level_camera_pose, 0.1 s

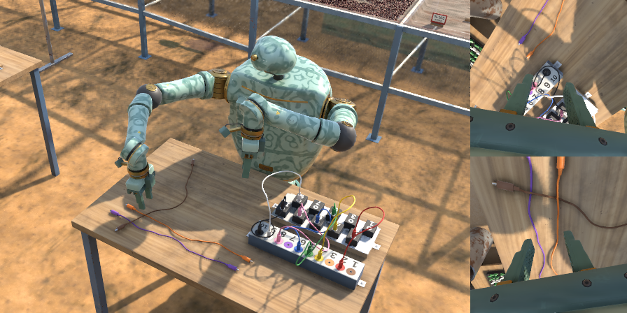R -255 1231 1355, 10 99 1, 33 -5 94, 44. L 74 1045 1306, -8 99 -14, 3 14 99, 44. Base. Camera 1341, 2 61 80, 100 -4 0
R436808589510599501533495594044 L518761576492599486503514599044 B500500500

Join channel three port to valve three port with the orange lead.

R436808589510599502533495594044 L519761576491599486503514599044 B495488459
